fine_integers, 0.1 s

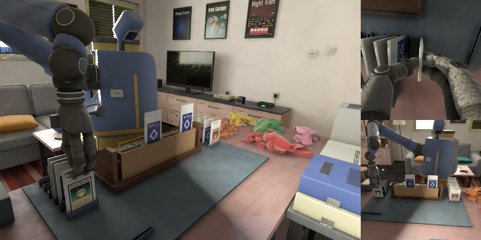R 776 -246 145, 0 0 -100, 91 41 0, 1, tips 0 -13 176, 15 11 178, -15 11 178. Base. Camera 1341 -219 436, -87 40 -28, 41 91 4
77566,-24617,14517,17013,26408,-2,145,0,-1334,17585,1517,1060,17782,-1517,1063,17770,0,0,0

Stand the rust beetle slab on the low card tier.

77497,-24593,18053,17014,26411,-11,0,0,241,16871,1517,-144,17281,-1517,-139,17268,-2,-1,1
